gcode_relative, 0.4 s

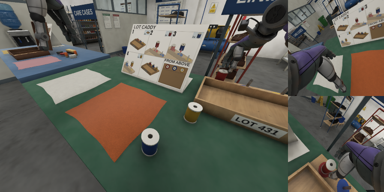R 710 -352 104, 1 3 -100, 97 -25 0, 57, tips 15 11 125, 21 83 126, 4 83 125, -12 83 122. L 522 258 228, 0 0 -100, -100 0 0, 96, tips 15 12 123, 21 -106 124, 4 -106 125, -13 -107 122. Base. Camera 235 7 269, 80 6 -60, 8 -100 0

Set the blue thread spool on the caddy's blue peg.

T1 G91 G1 X-31.4 Y31.6 Z34.7 A-0.2 B-0.2 C9.2 S63.6
T1 M100 (thumb) -0.1 -2.3 0.0
T1 M100 (index) 0.0 2.6 0.0
T1 M100 (middle) 0.0 3.6 0.0
T1 M100 (ring) 0.0 3.6 0.0
